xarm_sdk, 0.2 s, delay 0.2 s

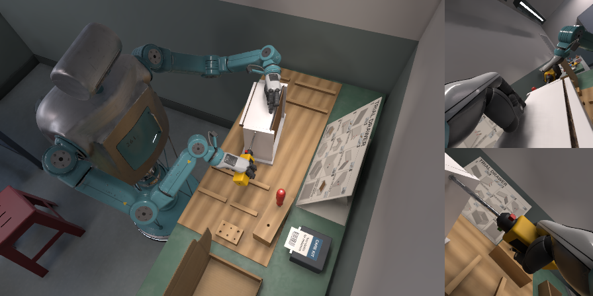R 562 46 185, 32 5 -95, 95 7 32, 0, tips 19 54 99, 25 50 112, 5 41 99. L 541 306 248, 24 -63 -74, -50 58 -65, 0, tips 21 -44 80, 17 -49 125, 6 -44 75. Base. Camera 795 -371 1172, -32 42 -85, 88 46 -11
right.set_servo_cartesian([561.8, 45.5, 185.4, 161.5, -1.4, 94.8])
right.set_gripper_position(0)
right.move_thumb(19.2, 53.9, 99.3)
right.move_index(24.6, 49.8, 111.8)
right.move_middle(5.0, 40.8, 99.1)
left.set_servo_cartesian([541.3, 305.7, 247.8, -139.0, -10.1, -148.1])
left.set_gripper_position(0)
left.move_thumb(20.8, -44.1, 80.2)
left.move_index(16.9, -49.4, 125.0)
left.move_middle(5.8, -43.7, 74.6)
base.move(0.0, 0.0, 0.0)

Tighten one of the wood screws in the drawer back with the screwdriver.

right.set_servo_cartesian([561.9, 49.0, 185.4, 161.4, -1.6, 95.0])
right.move_thumb(24.8, 77.3, 78.7)
right.move_index(16.8, 36.4, 101.5)
right.move_middle(5.5, 30.4, 84.7)
left.set_servo_cartesian([542.9, 302.1, 239.2, -139.3, -10.1, -148.0])
left.move_thumb(20.9, -44.3, 80.3)
left.move_index(16.5, -47.2, 124.3)
left.move_middle(5.8, -43.4, 74.7)
base.move(0.0, -0.1, 0.0)
